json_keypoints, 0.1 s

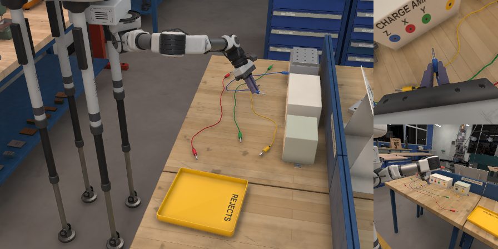R 796 16 67, 53 -21 -82, -35 -94 1, 12. Base. Camera 845 -1646 971, -17 82 -55, 98 20 -1
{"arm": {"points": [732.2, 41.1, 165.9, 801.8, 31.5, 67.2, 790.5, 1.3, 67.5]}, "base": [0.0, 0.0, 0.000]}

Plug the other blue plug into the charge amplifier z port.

{"arm": {"points": [753.0, 64.0, 164.3, 822.3, 66.0, 65.8, 820.1, 46.1, 65.9]}}
